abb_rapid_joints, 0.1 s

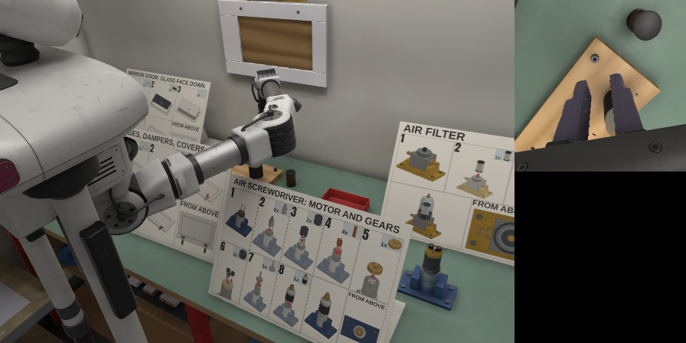R joints 25 94 -95 73 -86 87 81, 850 116 936, 1 -2 -100, -56 -83 1, 20. Torso joints 676. Base. Camera -69 -676 1638, 61 58 -55, 65 -76 -9
MoveAbsJ [25.3,93.9,-94.8,73.2,-85.8,87.2,81.4], vmax, fine, tool0;
g_MoveTo 20.4;
Set_torso [676.2];
Set_base [0.0,0.0,0.0];

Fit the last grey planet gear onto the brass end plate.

MoveAbsJ [23.9,92.0,-95.6,71.2,-86.2,86.0,78.8], vmax, fine, tool0;
Set_base [-0.1,0.0,0.0];
